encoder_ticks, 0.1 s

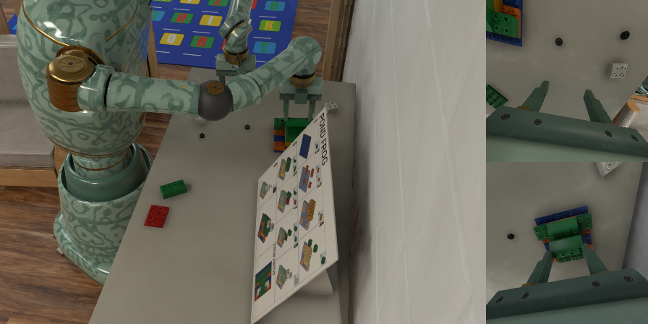R joints 96 -3 -81 53 -141 113 102, 609 20 826, 0 -1 -100, 99 11 0, 56. L joints 99 36 -95 124 113 -103 37, 419 117 813, 0 -1 -100, -99 -11 0, 67. Torso joints 200. Base. Camera 633 -1115 1790, -11 69 -71, 99 16 0
3136,2016,1129,2652,449,3329,3204,56,3178,2463,965,3458,3337,879,2465,67,200,0,0,2048

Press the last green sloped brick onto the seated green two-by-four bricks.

3129,2016,1128,2650,447,3321,3202,46,3178,2463,965,3458,3337,879,2465,67,200,0,0,2048
